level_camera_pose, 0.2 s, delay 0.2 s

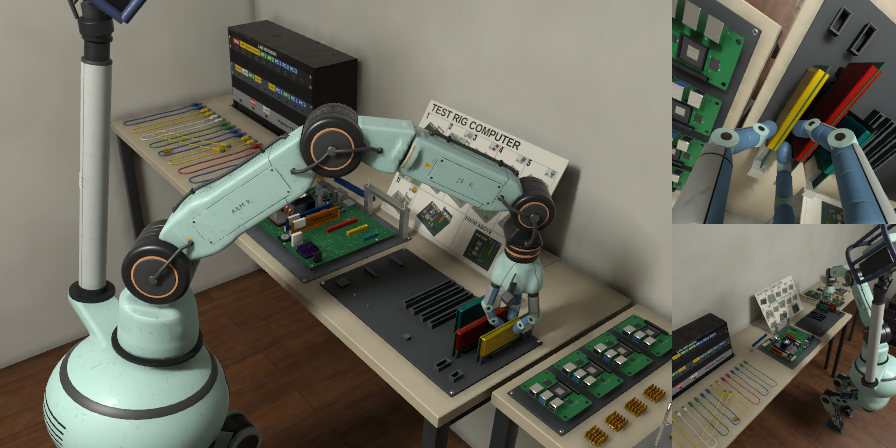R 329 826 1004, 0 100 0, -58 1 81, 21, tips 0 -18 147, 16 10 146, -16 9 147. Base. Camera 891, 0 52 85, 100 0 0
R582706501500600500442501581021t500500500i500500500m500500500 B500500500

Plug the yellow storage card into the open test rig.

R582706501500600500442501581015i493496500m501499500
